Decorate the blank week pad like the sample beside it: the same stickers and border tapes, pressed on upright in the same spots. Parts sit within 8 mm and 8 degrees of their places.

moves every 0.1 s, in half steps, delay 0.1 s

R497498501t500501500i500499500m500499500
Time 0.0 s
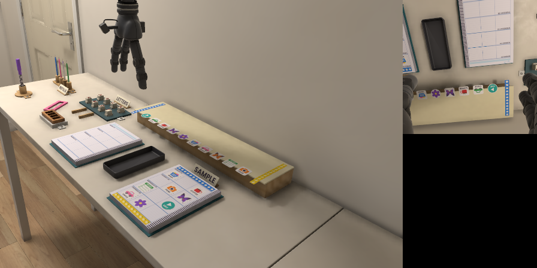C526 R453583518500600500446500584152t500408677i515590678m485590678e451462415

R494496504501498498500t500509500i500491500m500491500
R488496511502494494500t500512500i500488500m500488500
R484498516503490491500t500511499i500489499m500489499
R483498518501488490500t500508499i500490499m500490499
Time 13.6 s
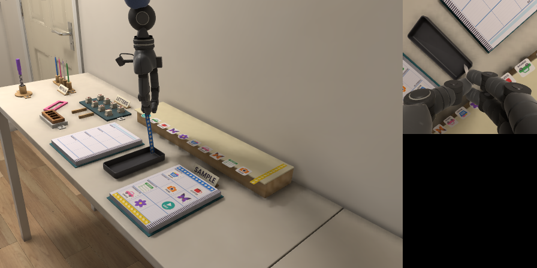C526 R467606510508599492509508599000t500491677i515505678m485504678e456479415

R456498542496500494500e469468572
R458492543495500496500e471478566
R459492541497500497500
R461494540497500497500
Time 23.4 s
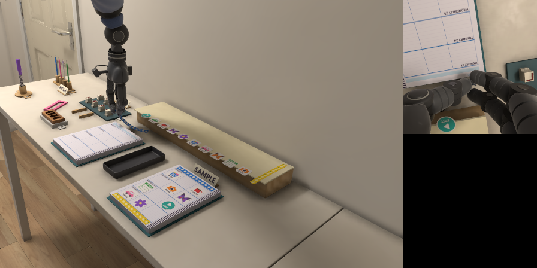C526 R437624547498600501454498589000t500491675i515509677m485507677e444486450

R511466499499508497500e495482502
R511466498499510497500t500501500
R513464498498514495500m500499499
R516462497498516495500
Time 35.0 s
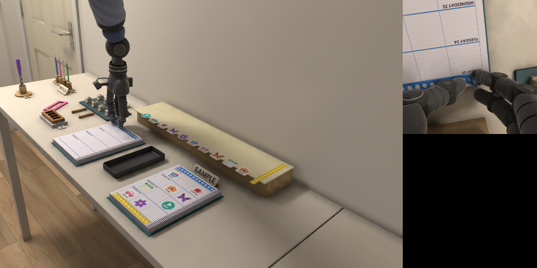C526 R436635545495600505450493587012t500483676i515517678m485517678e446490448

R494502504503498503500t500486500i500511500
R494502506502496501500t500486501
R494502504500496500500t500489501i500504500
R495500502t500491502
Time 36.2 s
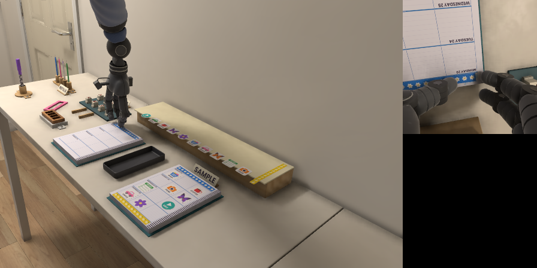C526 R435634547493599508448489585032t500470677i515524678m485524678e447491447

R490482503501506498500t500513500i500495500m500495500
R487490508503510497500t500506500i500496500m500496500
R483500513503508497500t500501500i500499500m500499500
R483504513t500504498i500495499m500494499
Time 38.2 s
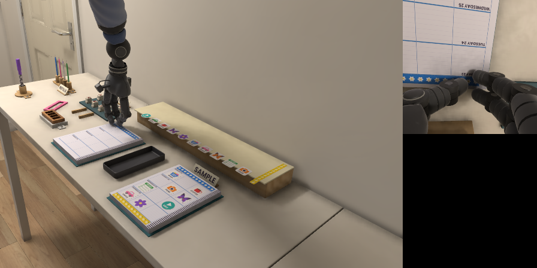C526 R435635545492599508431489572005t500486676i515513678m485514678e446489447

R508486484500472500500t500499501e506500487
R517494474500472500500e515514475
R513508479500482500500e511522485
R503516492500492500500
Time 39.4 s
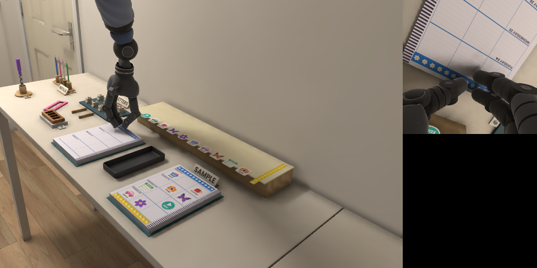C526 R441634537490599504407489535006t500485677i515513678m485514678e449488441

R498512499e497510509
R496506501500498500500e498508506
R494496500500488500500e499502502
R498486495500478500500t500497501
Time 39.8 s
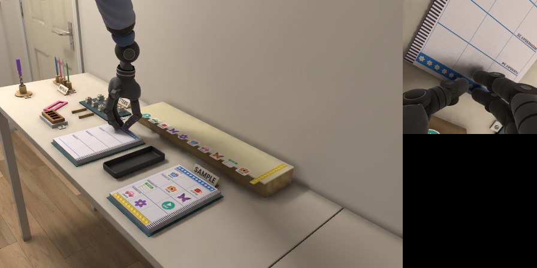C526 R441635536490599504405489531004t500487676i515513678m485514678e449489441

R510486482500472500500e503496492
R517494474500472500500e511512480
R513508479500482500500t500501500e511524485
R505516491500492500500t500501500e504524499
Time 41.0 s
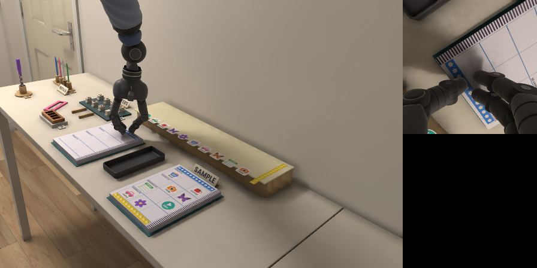C526 R448634527489599499401489487006t500485677i515513678m485514678e452489435

R498510499
R496506501498498499500
R497496497499488502500
R500486494499478502500e501502498
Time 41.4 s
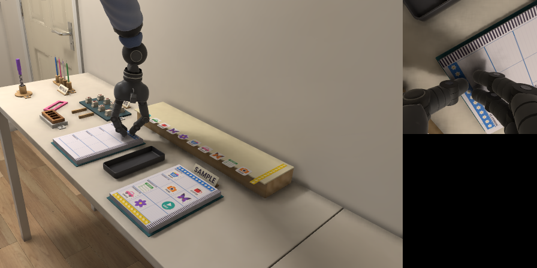C526 R448635526490599498402490482005t500486676i515513678m485514678e452489436

R512486483500472500500e506510487
R520494473500472500500e507508485
R513508479500482500500
R503516492500492500500
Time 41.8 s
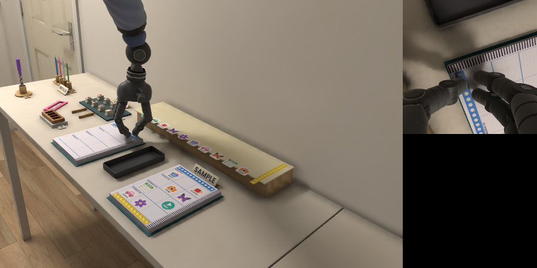C526 R452634522489599496408489464006t500485677i515513678m485514678e453489433

R498510499
Rt500499501
R496508501498500499500
Rt500498501
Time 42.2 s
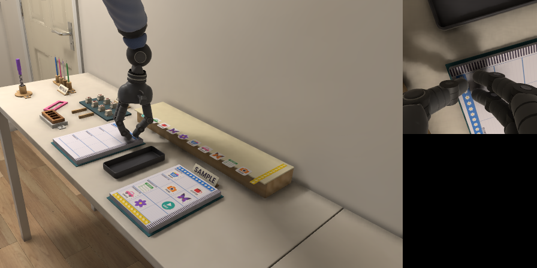C526 R452635522490599496408489462005t500486676i515513678m485514678e453489433

R494504498t500495502i500502500m500502500
R491492497t500494502
R489480496501500498500t500494502i500502500
R490468505507500492500
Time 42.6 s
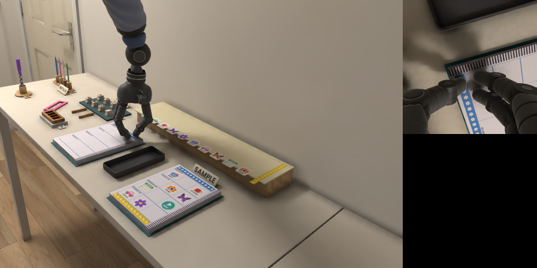C526 R452634521490599496408490461010t500483677i515515678m485515678e453489433

R490460516512500483500t500500499
R491462527515498475500t500501499
R490468537516498472500t500502499
R490472541518498472500t500501500
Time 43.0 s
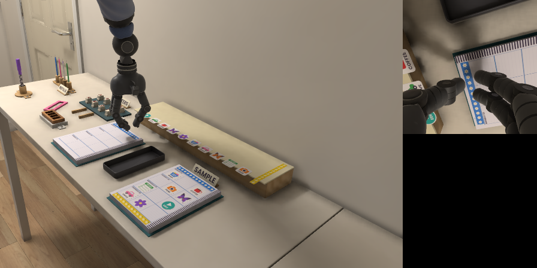C526 R450627526505600505409507460011t500482677i515516678m485516678e453483429

R490476541519498470500e490482516
R486480540519498470500e488484523
R482480540518498472500e487490527
R485482537518498472500e485494531
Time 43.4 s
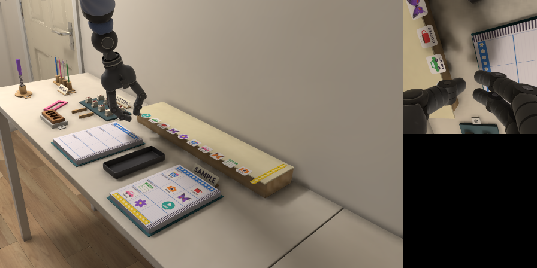C526 R449622535526595519413532461011t500483677i515516678m485516678e450478433

R490486537519498470500e488502528
R496492530519498470500e501532517
R507502522518498472500e512554502
R520520511515500475500e513558500
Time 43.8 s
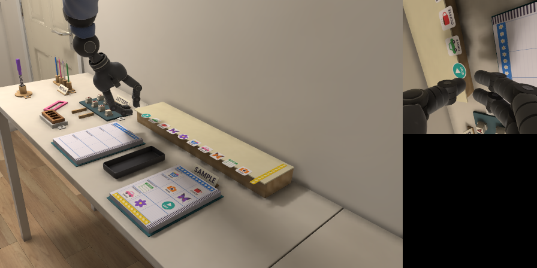C526 R449619543545584531423554466010t500483677i515516678m485516678e448479439

R527536503511502480500e514568496
R521536501507502485500e517574489
R513526500506500489500e512554489
R504512501e505526498
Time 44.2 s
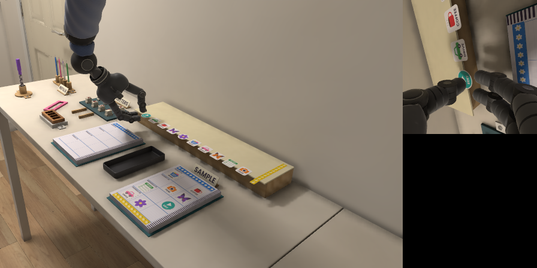C526 R454626544556575537431566471010t500483677i515516678m485516678e451492438

Re503512499
hold
hold
R502498501501500498500
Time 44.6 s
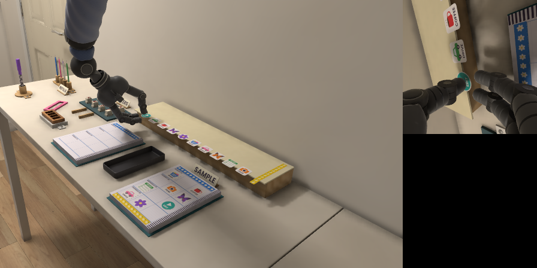C526 R455627544557573538432567471010t500483677i515516678m485516678e451495438

R506498502
R504496501
R502496501
R501494503
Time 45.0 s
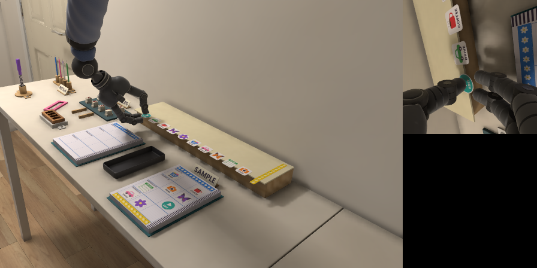C526 R456627544557573538433568471010t500483677i515516678m485516678e452495437

R501490503
R502490501
R502490501
R502490501
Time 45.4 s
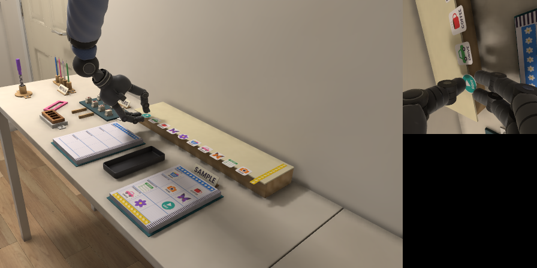C526 R457626544557573538433568471011t500483677i515516678m485516678e452494437

R502490501
R500486500
R497480501
R496470501
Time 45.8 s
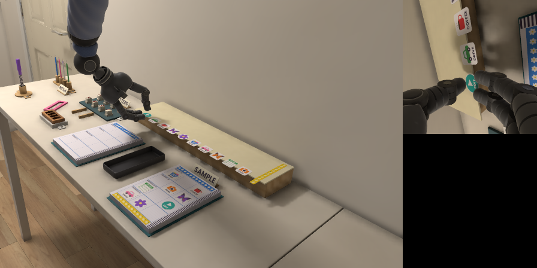C526 R458624545557573538433568471011t500483677i515516678m485516678e452493436

R494462498
R492454499e496470499
R485452499
R467458497497500501500t500504499i500498499m500497499
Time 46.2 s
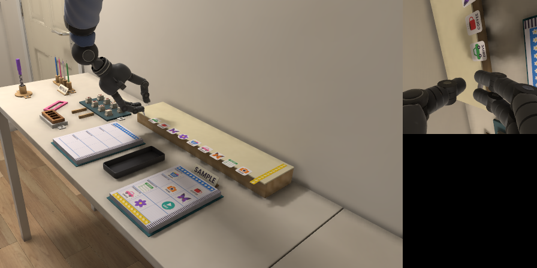C526 R457615544557573538433568471011t500483677i515516678m485516678e452488435

R453470490496502505500t500502500i500498500m500498500
R455486472494508506500t500504499i500497499m500496499
R463502447491516508500t500500501i500499500m500499500e494494511
R478512427491520508500t500499500e501498498
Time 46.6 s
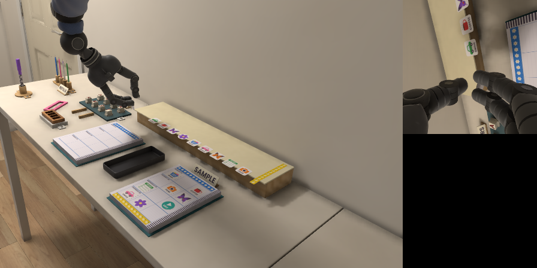C526 R448611539556576534429564472005t500486676i515514677m485513678e450483436

R490518410491520508500i500501501e508504482
R499520403492520506500t500499500m500501500
R505522405492520506500
R502524412492520506500
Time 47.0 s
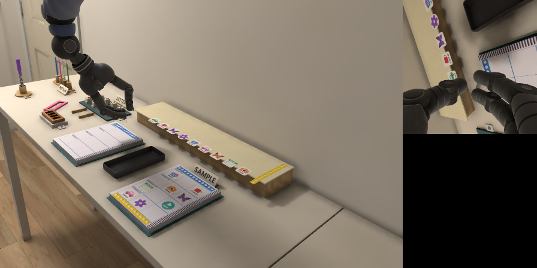C526 R447615520555580521422559479007t500484676i515515678m485513678e452482432

R499526422492518506500e513512473
R497526435492514506500e508512482
R493524445492514504500
R493520458495512502500
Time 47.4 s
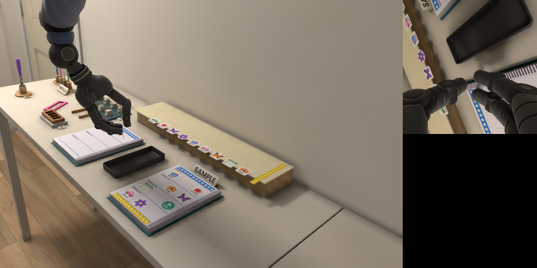C526 R447621503554584511418555486007t500484676i515515678m485514678e454484427

R497514472497508503500
R497508484
hold
hold
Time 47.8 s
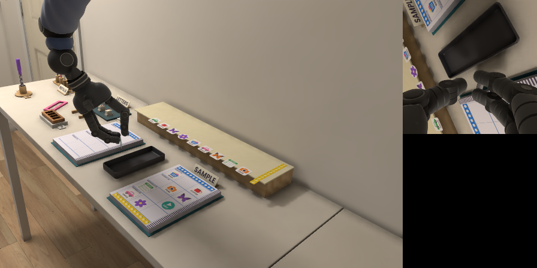C526 R446624497553585507416553489007t500484676i515515678m485514678e455487425

R497496501
hold
hold
hold
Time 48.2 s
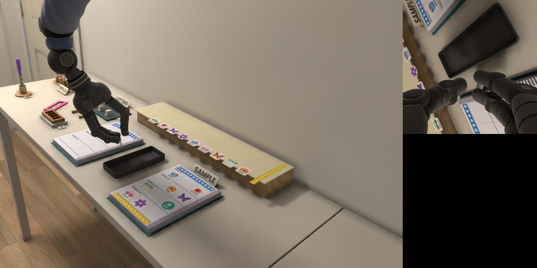C526 R446624497553585507416553489007t500484676i515515678m485514678e455487425

hold
hold
R484502503
R468506506499500502500e496508518
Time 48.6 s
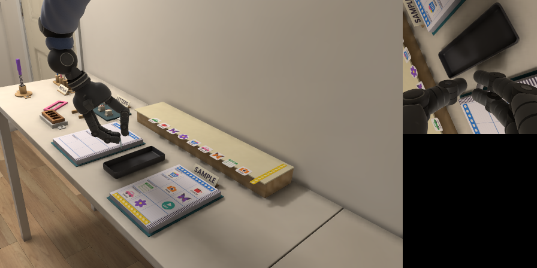C526 R446624497553585507416553489007t500484677i515515678m485514678e455487425

R456508506e485490539
R450508504499500502500e477474549
R452506505499500502500e483484538
R460504505499500504500e490500524
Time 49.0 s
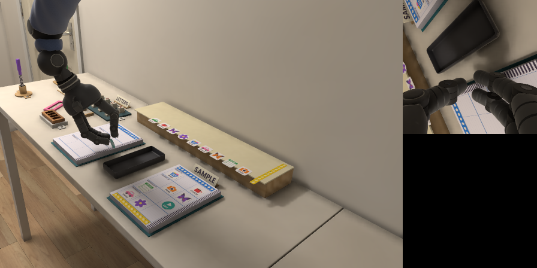C526 R437626499552585507415552489007t500484677i515515678m485514678e451484434

R466506501
R470508502499500502500
R472510503499500502500
R473512504499500504500
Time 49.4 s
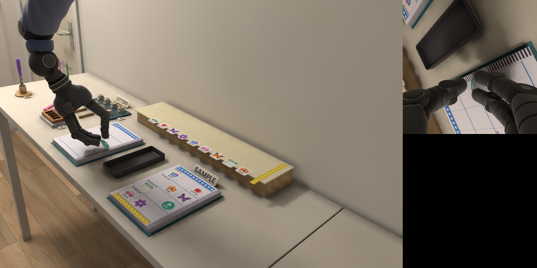C526 R430628499550586506414551489007t500484677i515515678m485514678e449484440

R476512502
R480512504
R482510502
R485508501
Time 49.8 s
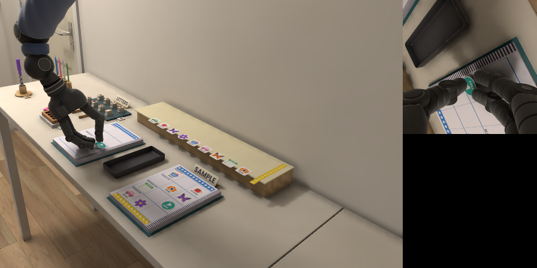C526 R426632500549587506414549489007t500484677i515515678m485514678e448487443

R489504501
hold
hold
R504486499
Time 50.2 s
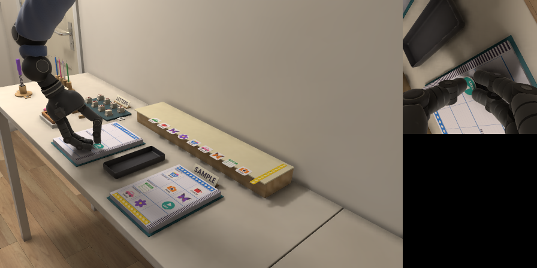C526 R424633500549587506414549489007t500484677i515515678m485514678e447489445

R511470498
R525456496
R539450496
R542468512501500498500e508474469
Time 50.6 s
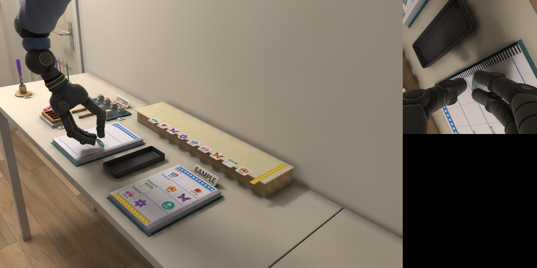C526 R429626499549587506414549489007t500484676i515515678m485514678e449485440

R538490530502500494500
R529500539
R519502536502500494500
R508500520
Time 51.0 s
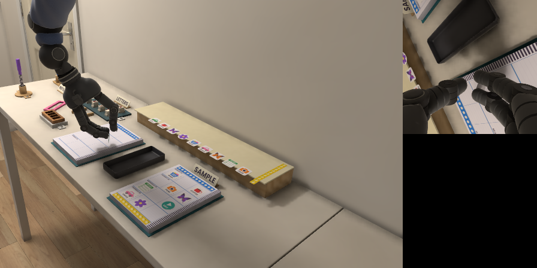C526 R437624505551586507415551489007t500484676i515515678m485514678e449482438

hold
hold
hold
hold
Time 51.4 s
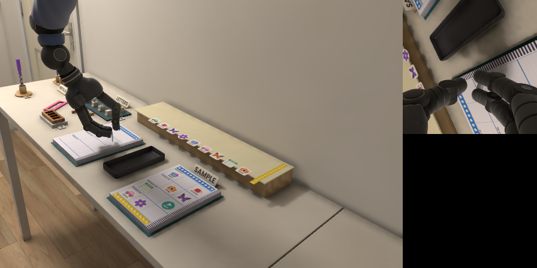C526 R438624507552585507416553490007t500484676i515515678m485514678e449482439

R497498501
R493498502
R482502502499500502500
R468506502
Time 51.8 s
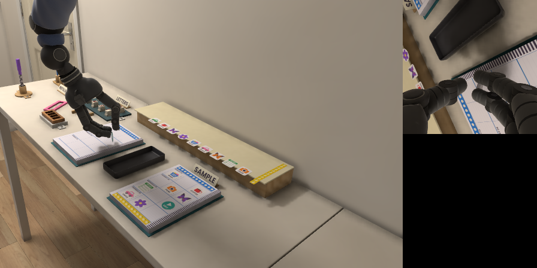C526 R437624507552585507416552490007t500484676i515515678m485514678e448482440

R454508503499500502500
R449506506
R456506506499500502500
R463506504e487502525
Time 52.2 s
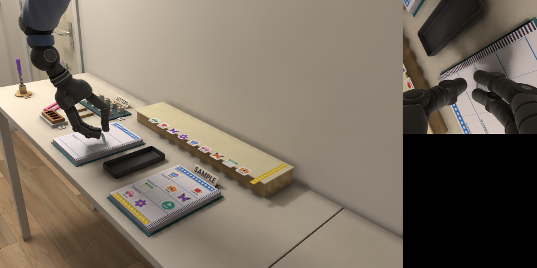C526 R428626508551586507415551489007t500484676i515515678m485514678e446484445

R467508504499500502500e481484530
R468508502e479476531
R470510502499500504500e483490524
R476510502
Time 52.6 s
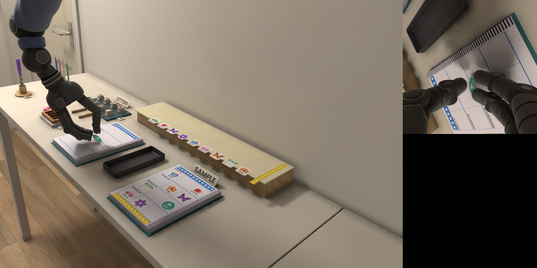C526 R421629508549587507414550489007t500484676i515515678m485514678e442482453

R480512502499500502500
R480514502499500502500
R480512502
R484508503
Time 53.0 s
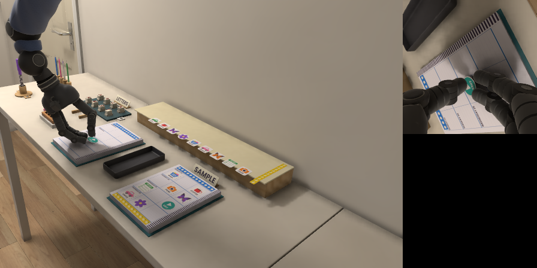C526 R417632509548588506413548489007t500484676i515515678m485514678e440484456

hold
R496498501
R496498499
hold
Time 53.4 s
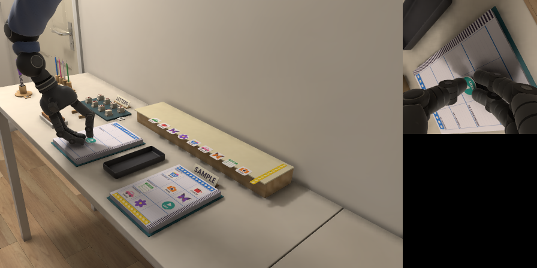C526 R416633509548588506413548489007t500484676i515515678m485514678e439485458

hold
R494500506499508508500
R492504512496514518500
R497504509494514525500
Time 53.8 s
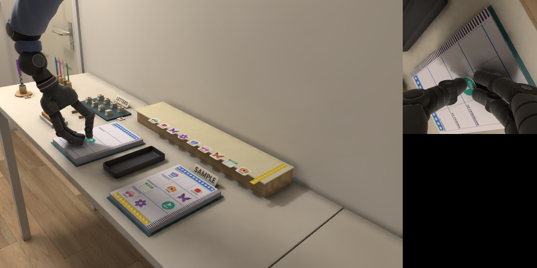C526 R415633509544590504411544492007t500484676i515515678m485514678e440485457

R502502505492514531500
R508502503493514533500
R508500501495512534500
R506500500497512535500m500501501e537518430
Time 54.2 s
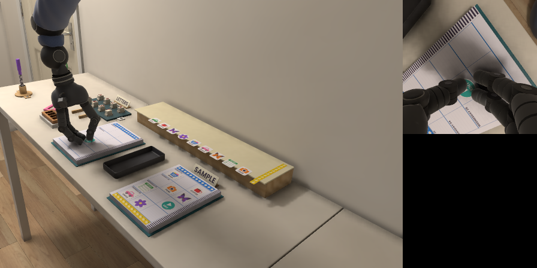C526 R416635510522597495403522500007t500484676i515514678m485513677e447488446

R506502500499510534500
R506502502500506525500
R502502501501502517500t500496500i500504500m500507501
R498502499500502513500t500494500i500506500m500509501
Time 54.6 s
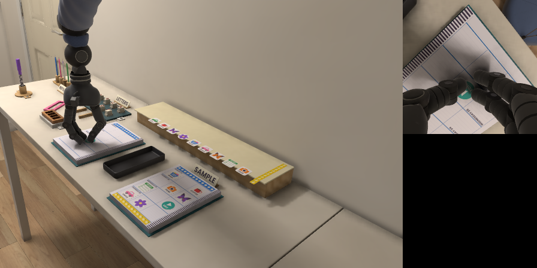C526 R417635510500600494400501506007t500484676i515514678m485513678e453492433

R494502500501500511500t500493500m500510501
R494500500501500509500t500493501
R494498500499500508500t500494501m500503500
R496490499500500506500t500495502m500498500
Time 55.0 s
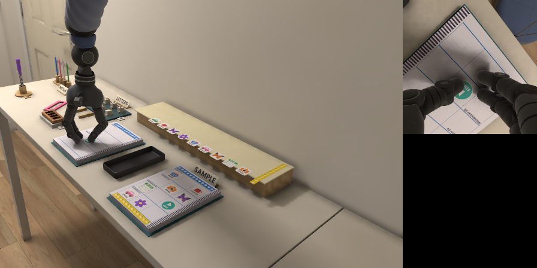C526 R416635510492600494400493506020t500479676i515520678m485523679e455494428

R498484499
R497486501501500503500t500500501
R494490506504500501500t500503500
R489498513506500500500
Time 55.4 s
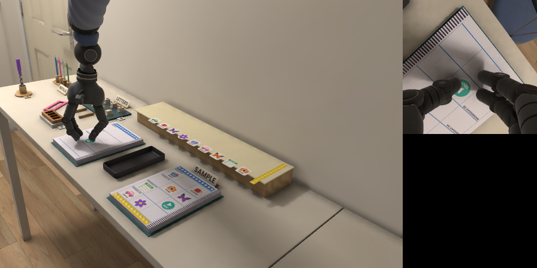C526 R416633511489599495401490506022t500476677i515520678m485521678e456494426

R485502520506500500500
R486512516506500500500
R491518508506500500500
R496512501
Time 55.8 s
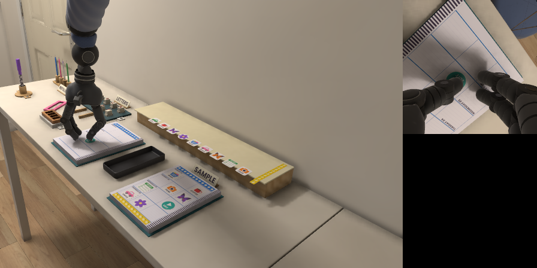C526 R414635514489599500401489506019t500479677i515520678m485521678e456496426

R496508501t500499500e499504502
Re499504504
hold
R496504501t500494501i500504500m500504500
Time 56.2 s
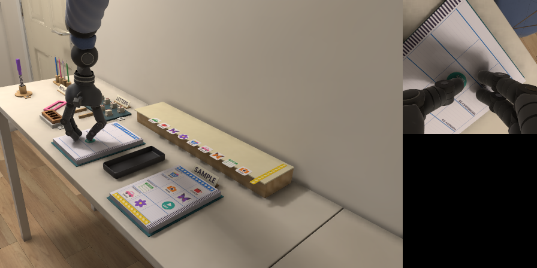C526 R414635514490599501401490506018t500480676i515520678m485521678e456496426

R496492501t500492502
R496482501500502500500t500492502i500504500
R496482499500512500500t500496501
R498490499499522497500t500500499
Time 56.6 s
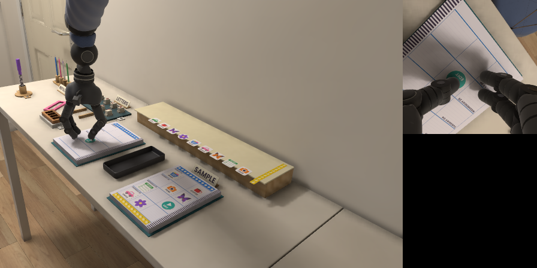C526 R414633514490599501401490508029t500472677i515524678m485524679e456495425

R498496499498528495500t500502500
R500498500498532495500t500502500
R503498499498534495500t500501500
R503498499498534495500e499504502
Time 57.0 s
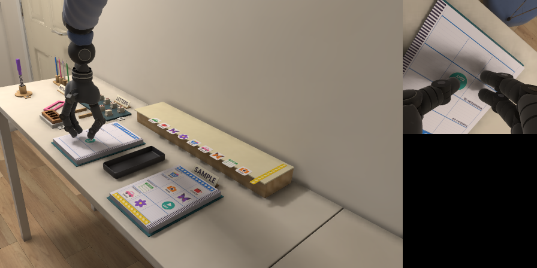C526 R414632514493600501405493530028t500474677i515525678m485524679e457496424

R504500499498534495500
R504500499498534495500
R507500498498534495500
R509500499498534495500
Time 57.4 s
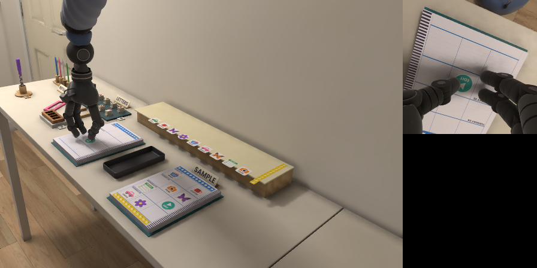C526 R416633513497600501416497554028t500474677i515525678m485524679e456497425

R510500497497530497500
R507500498497526497500
R505500498499520496500
R503500499499514497500
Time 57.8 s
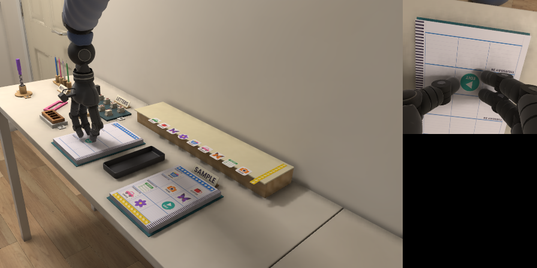C526 R418633513500600499430500571028t500474677i515525678m485524679e457500425

R500500500498508499500
hold
hold
hold
R499502502502500501500e501500496
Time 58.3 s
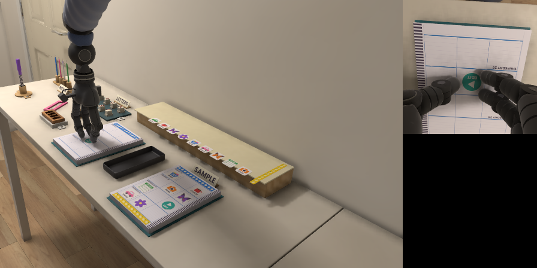C526 R419634513500600499434501575028t500474677i515525678m485524679e457500425

R501506503504498501500
R500508500504498501500
R498508499
R497508501
